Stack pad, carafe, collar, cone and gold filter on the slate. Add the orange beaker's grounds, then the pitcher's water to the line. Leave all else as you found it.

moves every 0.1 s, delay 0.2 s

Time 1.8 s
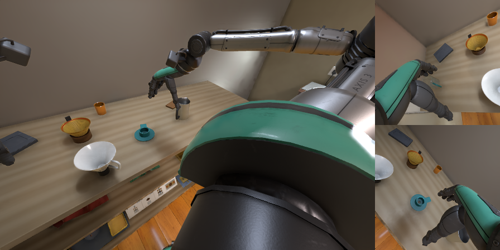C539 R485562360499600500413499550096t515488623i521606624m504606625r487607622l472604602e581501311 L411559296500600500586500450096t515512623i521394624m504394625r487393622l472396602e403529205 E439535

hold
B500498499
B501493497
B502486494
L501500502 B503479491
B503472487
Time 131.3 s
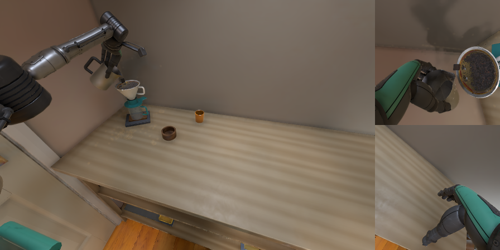C540 R625564271500600501528499596096t515488623i521606624m504606625r487607622l472604602e599504166 L414551407441580492514501401071t517496626i521411626m504410626r488416621l473414609e418527308 E515533

hold
hold
hold
hold
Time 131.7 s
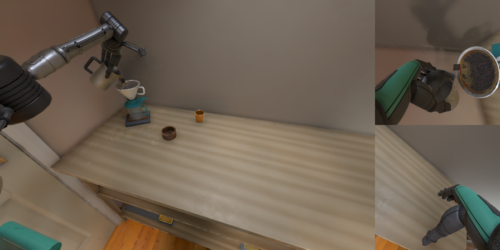C540 R625564271500600501528499596096t515488623i521606624m504606625r487607622l472604602e599504166 L414551407441580492514501401071t517496626i521411626m504410626r488416621l473414609e418527308 E515533

hold
hold
hold
hold
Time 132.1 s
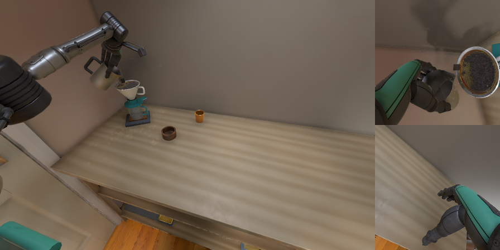C540 R625564271500600501528499596096t515488623i521606624m504606625r487607622l472604602e599504166 L414551407441580492514501401071t517496626i521411626m504410626r488416621l473414609e418527308 E515533

hold
Lt497471498i500519499
hold
hold
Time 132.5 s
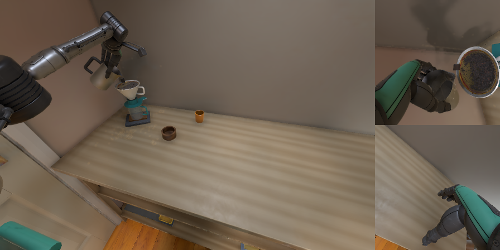C540 R625564271500600501528499596096t515488623i521606624m504606625r487607622l472604602e599504166 L414551407441580492514501401071t517496626i521411626m504410626r488416621l473414609e418527308 E515533

hold
hold
hold
hold
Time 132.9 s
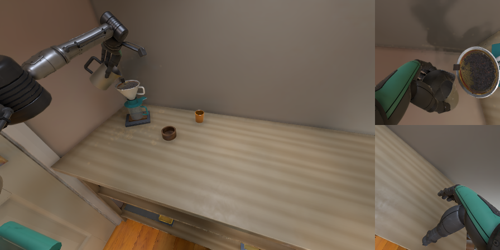C540 R625564271500600501528499596096t515488623i521606624m504606625r487607622l472604602e599504166 L414551407441580492514501401071t516496626i522411626m505410626r488416621l473414609e418527308 E515533

hold
hold
hold
Lt500471498i498519499
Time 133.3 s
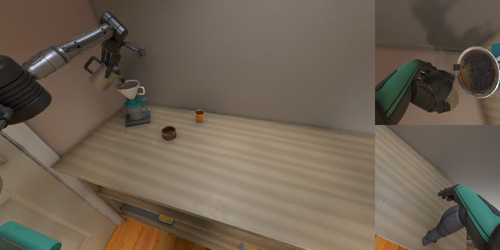C540 R625564271500600501528499596096t515488623i521606624m504606625r487607622l472604602e599504166 L414551407441580492514501401071t516496626i522411626m505410626r488416621l473414609e418527308 E515533

hold
hold
hold
hold
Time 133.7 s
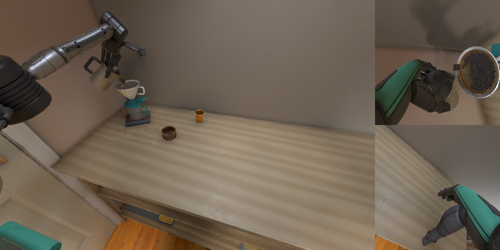C540 R625564271500600501528499596096t515488623i521606624m504606625r487607622l472604602e599504166 L414551407441580492514501401071t516496626i521411626m504410626r488416621l473414609e418527308 E515533

hold
hold
hold
hold
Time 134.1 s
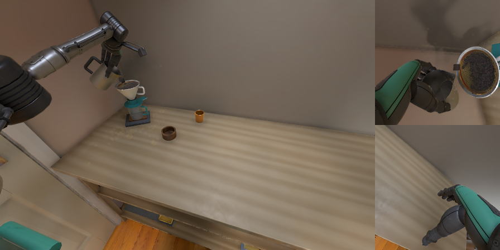C540 R625564271500600501528499596096t515488623i521606624m504606625r487607622l472604602e599504166 L414551407441580492514501401071t516496626i521411626m504410626r488416621l473414609e418527308 E515533

hold
hold
hold
hold
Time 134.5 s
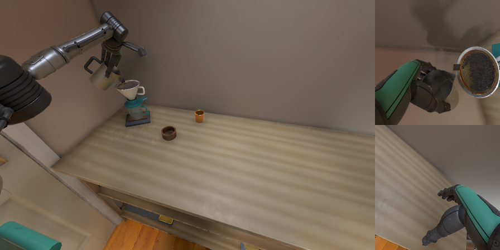C540 R625564271500600501528499596096t515488623i521606624m504606625r487607622l472604602e599504166 L414551407441580492514501401071t516496626i521411626m504410626r488416621l473414609e418527308 E515533

hold
hold
hold
hold
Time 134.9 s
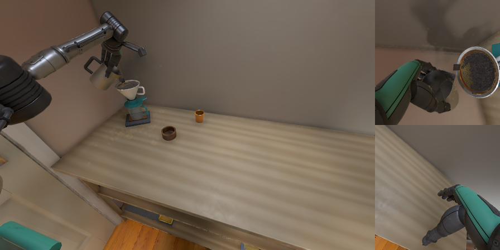C540 R625564271500600501528499596096t515488623i521606624m504606625r487607622l472604602e599504166 L414551407441580492514501401071t516496626i521411626m504410626r488416621l473414609e418527308 E515533

hold
hold
hold
hold
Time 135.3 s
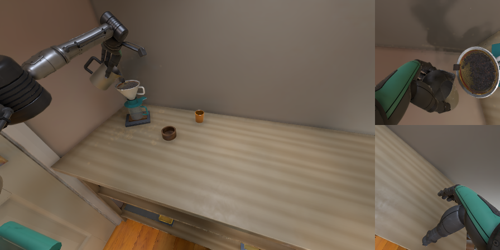C540 R625564271500600501528499596096t515488623i521606624m504606625r487607622l472604602e599504166 L414551407441580492514501401071t516496626i521411626m504410626r488416621l473414609e418527308 E515533

hold
hold
hold
hold
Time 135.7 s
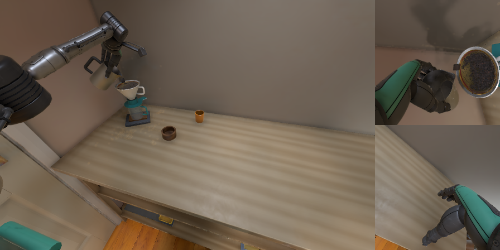C540 R625564271500600501528499596096t515488623i521606624m504606625r487607622l472604602e599504166 L414551407441580492514501401071t516496626i521411626m504410626r488416621l473414609e418527308 E515533

hold
hold
hold
hold
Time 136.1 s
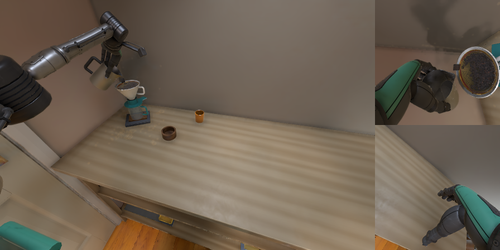C540 R625564271500600501528499596096t515488623i521606624m504606625r487607622l472604602e599504166 L414551407441580492514501401071t516496626i521411626m504410626r488416621l473414609e418527308 E515533

hold
hold
hold
L500498499500500499500
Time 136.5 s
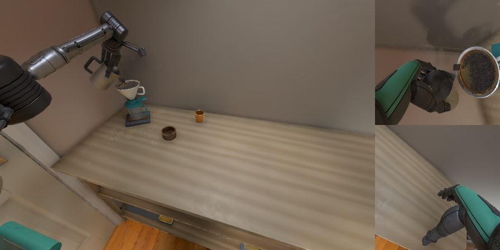C540 R625564271500600501528499596096t515488623i521606624m504606625r487607622l472604602e599504166 L414551407441580492514501401071t516496626i521411626m504410626r488416621l473414609e418527308 E515533

L499497499500500496500
L497496500501500493500
L495495500502500490500
L493496499503501486500
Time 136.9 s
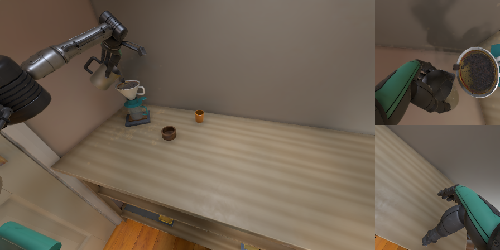C540 R625564271500600501528499596096t515488623i521606624m504606625r487607622l472604602e599504166 L414551407443581492514501401071t516496626i521411626m504410626r488416621l473414609e418527308 E515533

L492496498503501483500
L493493496503500483500
L496489494502500484500
L504484491502500487500
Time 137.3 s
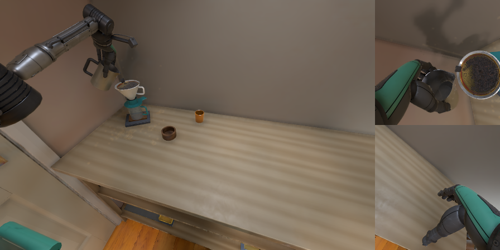C540 R625564271500600501528499596096t515488623i521606624m504606625r487607622l472604602e599504166 L411550407459591496514501401071t516496626i521411626m504410626r488416621l473414609e413527306 E515533

L512480487502500489500
L525478483502500492500
L535478480501500494500e493495494
L544485477500500496500e494495494
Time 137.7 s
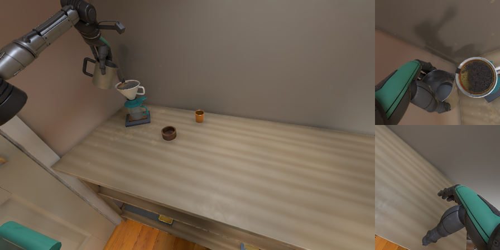C540 R625564271500600501528499596096t515488623i521606624m504606625r487607622l472604602e600504166 L413545404477597498514501401071t516496626i521411626m504410626r487416621l473414609e409527303 E515533

L548493475500500496500t501471498
L550502474500500496500
L551507474500500496500
L551512473500500496500
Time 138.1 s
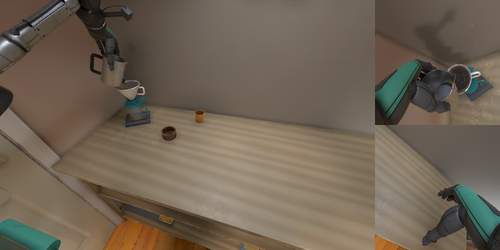C540 R625564271500600501528499596096t515488623i521606624m504606625r487607622l472604602e600504166 L429540395484599500514502401071t516496626i521411626m504410626r487416621l473414609e406526301 E515533

L552515473500500496500
L552516473500500495500e502505502
L552517474500500495500e504502503
L550517474500500496500
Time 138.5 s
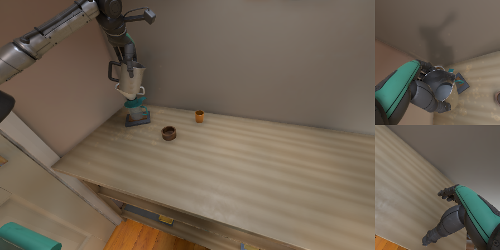C540 R625564271500600501528499596096t515488623i521606624m504606625r487607622l472604602e600504166 L450544384490600501514502401071t517496626i521411626m504410626r487416621l473414609e405529301 E515533

L550517474500500496500
L551516474501501496500
L551517474501501495500
L550517473500500495500
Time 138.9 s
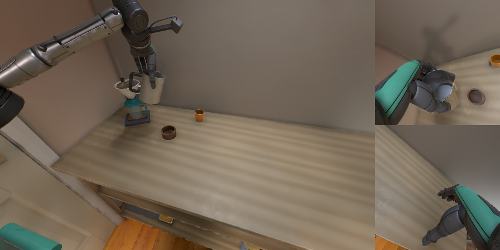C540 R624563271500600501528499596096t515488623i521606624m504606625r487607622l472604602e599504166 L471551373496600501514502401071t517496626i521411626m504410626r487416621l473414609e408529303 E515533

L550517473500500496500e521504511
L550516474501500496500e524502511
L550517474501500496500e527502511
L550518474500500496500e529504511
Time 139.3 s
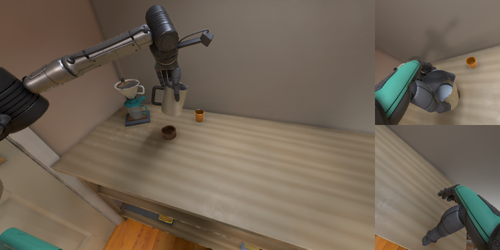C540 R625563271500600501528499596096t515488623i521606624m504606625r487607622l472604602e599504166 L491558362503600503514502401071t517496626i521411626m504410626r487416621l473414609e416532307 E515533

L550517474500500496500
L550516474500500495500t499471498
L550517474501501495500
L550517473501501495500
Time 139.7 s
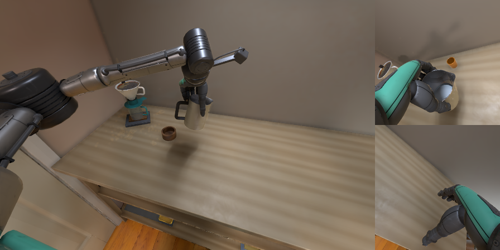C540 R625564271500600501528499596096t515488623i521606624m504606625r487607622l472604602e600504166 L512566352508600503514502401071t517496626i521411626m504410626r487416621l473414609e428534312 E515533

L550517473501500496500e541506504
L550516474501500496500r500505500e543505502
L550516474501500496500e543507499
L550517473501500495500e543509496
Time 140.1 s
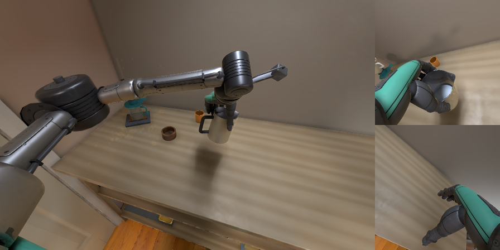C540 R625564271500600501528499596096t515488623i521606624m504606625r487607622l472604602e600504166 L532574341515599504514502401071t516496626i521411626m504410626r487416621l473414609e444538314 E515533

L549516473501500495500r500501500e544508493
L549517474501500495500e544509490
L550517474501501496500e543510487
L549516475501501496500e542509484
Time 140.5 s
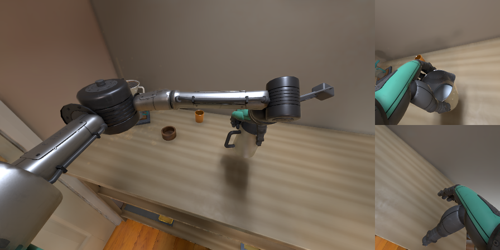C540 R625564271500600501528499596096t515488623i521606624m504606625r487607622l472604602e599504166 L553581330521598505514503401071t516496626i521411626m504410626r487417621l473414609e462541312 E515533

L546517475501500496500r501503500e541510481
L539517479500500496500e534509482
L531517483500500496500e527509484
L521517489
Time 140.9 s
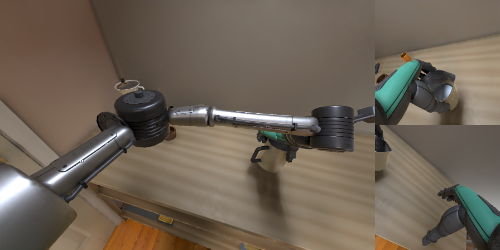C540 R625564271500600501528499596096t515488623i521606624m504606625r487607622l472604602e599504166 L573588320526596506514502401071t516496626i521411626m504410626r487417621l473414609e479545306 E515533

L514516493501500498500
L506515496
L502512498
L499509500
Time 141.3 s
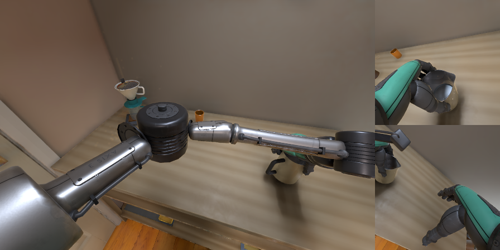C540 R625564271500600501528499596096t515488623i521606624m504606625r487607622l472604602e599504166 L583596314529595506514502401071t516496626i521411626m504411626r488417621l473414609e488548300 E515533

L499506500
L499503500
L500502500t500478499i499514499m500508499r500502500
Lt500492500i500505500m500503500r500501500
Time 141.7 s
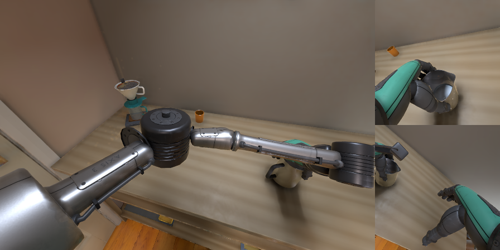C540 R625564271500600501528499596096t515488623i521606624m504606625r487607622l472604602e599504166 L583600314530595507514502401071t516496626i521411626m504410626r488417621l473414609e488551299 E515533

Lt500501500i500499500m500499500r500499500
Li500498500m500498500r500498500l500498500
Lt500501501i500498500m500498500r500497500l501500500
Lt500501501i500498500m500497500r500497500l501499500
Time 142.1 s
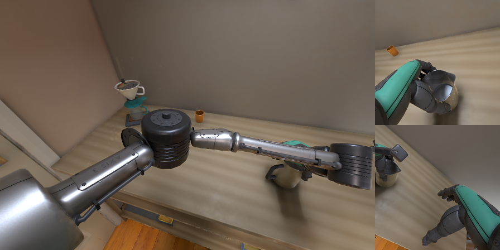C540 R625564271500600501528499596096t515488623i521606624m504606625r487607622l472604602e599504166 L583601314530595507514502401073t516498625i521410625m504410626r487417621l473414609e489551299 E515533

Lt500505500i500493500m500493500r500493500l500493498
Lt500509498i500493501m500491500r500488500l499488496
Lt499509497i500494500r500486500l499488495
Li500497500r500491500
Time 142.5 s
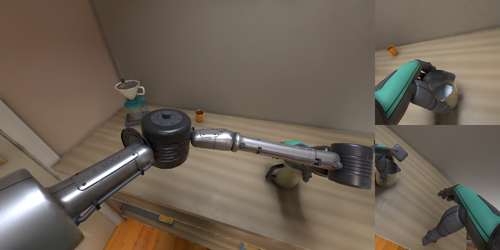C540 R625564271500600501528499596096t515488623i521606624m504606625r487607622l472604602e599504166 L583601314530595507514502401082t516503626i521406625m504406626r487412621l473411609e489551299 E515533

Lt499501500r500496500
Lt500498501
Lt500497501
hold
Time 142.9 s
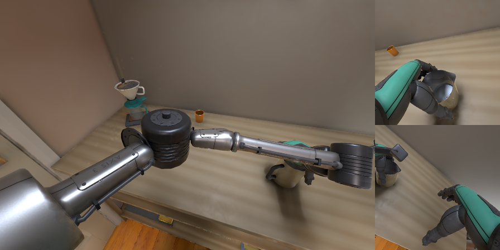C540 R625564271500600501528499596096t515488623i521606624m504606625r487607622l472604602e599504166 L583601314530595507514502401096t515511623i521398626m504399626r487399622l472401605e489551299 E515533

hold
Li500501500
hold
L499501500
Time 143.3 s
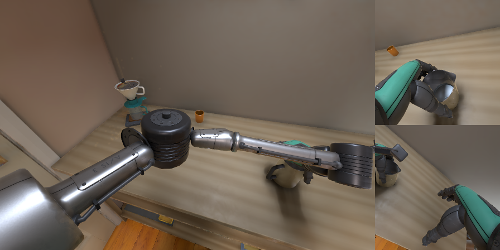C540 R625564271500600501528499596096t515488623i521606624m504606625r487607622l472604602e599504166 L583601314530595507514502401094t515508624i521398626m504399626r487399622l472401605e489551299 E515533

hold
hold
hold
hold
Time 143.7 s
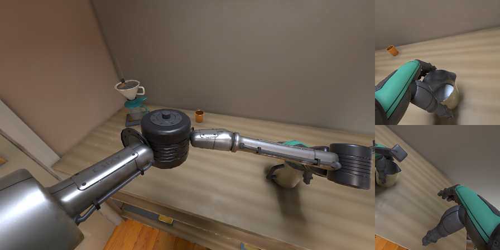C540 R625564271500600501528499596096t515488623i521606624m504606625r487607622l472604602e599504166 L583601314530595507514502401094t515508624i521399626m504399626r487399622l472401605e488551299 E515533

hold
hold
hold
hold
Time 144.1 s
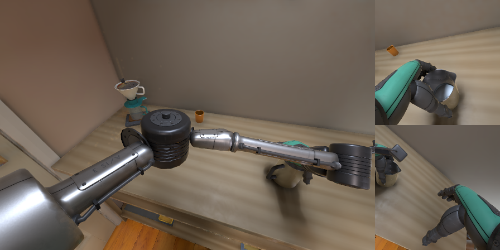C540 R625564271500600501528499596096t515488623i521606624m504606625r487607622l472604602e599504166 L583601314530595507514502401094t515508624i521399626m504399626r487399622l472401605e488551299 E515533

hold
L499497500
L498493500
L496488500
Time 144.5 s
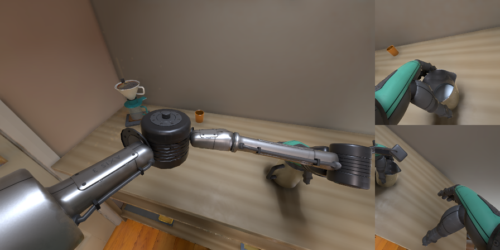C540 R625564271500600501528499596096t515488623i521606624m504606625r487607622l472604602e599504166 L583601314530595507514502401094t515508624i521399626m504399626r487399622l472401605e488551299 E515533

L495483498
L493476496e495487505
L492471493t500502499i500497499m500497499r500497500l500496498e494484506
L492466490t500504499i500495499m500495500r500495500l499495497
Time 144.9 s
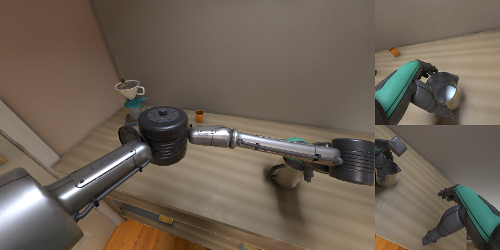C540 R625564271500600501528499596096t515488623i521606624m504606625r487607622l472604602e599504166 L582597314530595507514502401094t515508624i521399626m504399626r487399622l472401605e487550301 E515533

L492465486t500504499e497479504
L493466485e499469502
L494472486e500465500
L496480488e500476499
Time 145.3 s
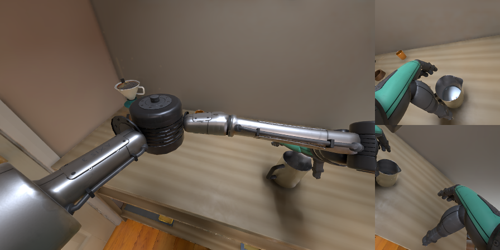C540 R625564271500600501528499596096t515488623i521606624m504606625r487607622l472604602e599504166 L579584310530595507514502401096t515512623i521395624m504394626r487394622l472398604e485543303 E515533

L498486492
L499493496
L499497499
hold
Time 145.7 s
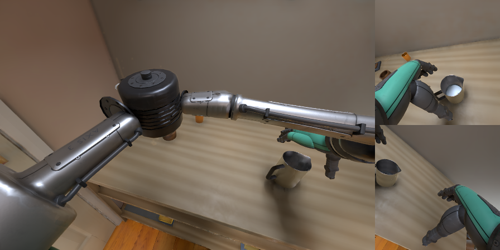C540 R625564271500600501528499596096t515488623i521606624m504606625r487607622l472604602e599504166 L577575305530595507514503401096t515512623i521394624m504394626r487394622l472399604e485533303 E515533

hold
hold
hold
hold
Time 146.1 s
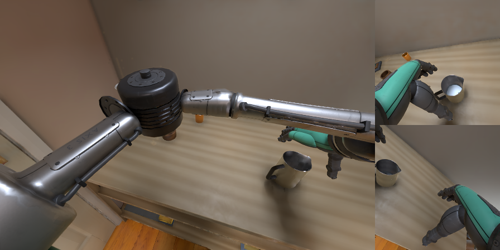C540 R625564271500600501528499596096t515488623i521606624m504606625r487607622l472604602e599504166 L577575305530595507514502401096t515512623i521394624m504394626r487394622l472399604e485533303 E515533

hold
hold
hold
hold
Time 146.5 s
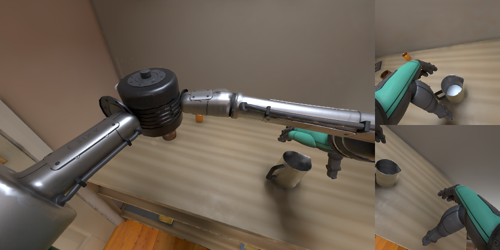C540 R625564271500600501528499596096t515488623i521606624m504606625r487607622l472604602e599504166 L577575305530595507514502401096t515512623i521394624m504394626r487394622l472399604e485533303 E515533

hold
hold
hold
hold
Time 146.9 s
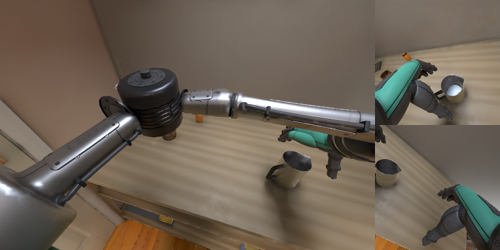C540 R625564271500600501528499596096t515488623i521606624m504606625r487607622l472604602e599504166 L577575305530595507514502401096t515512623i521394624m504394626r487394622l472399604e485533303 E515533

hold
hold
hold
hold
